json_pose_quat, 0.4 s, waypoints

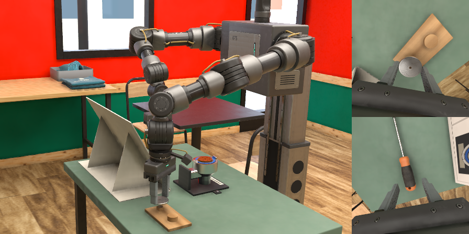R 446 -133 68, 0 0 -100, 100 -6 0, 56. L 658 356 55, 0 0 -100, 84 54 0, 54. Base. Camera 1201 1531 642, -44 -86 -25, -90 44 2
{"right": {"position": [0.446, -0.133, 0.068], "rotation": [0.001, -0.726, -0.687, -0.001], "gripper": 0.056}, "left": {"position": [0.658, 0.356, 0.055], "rotation": [0.000, -0.479, -0.878, 0.001], "gripper": 0.054}, "base": [0.000, 0.000, 0.000]}

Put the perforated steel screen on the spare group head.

{"right": {"position": [0.446, -0.134, 0.068]}, "left": {"position": [0.653, 0.352, 0.088], "rotation": [0.000, -0.477, -0.879, 0.001], "gripper": 0.024}}
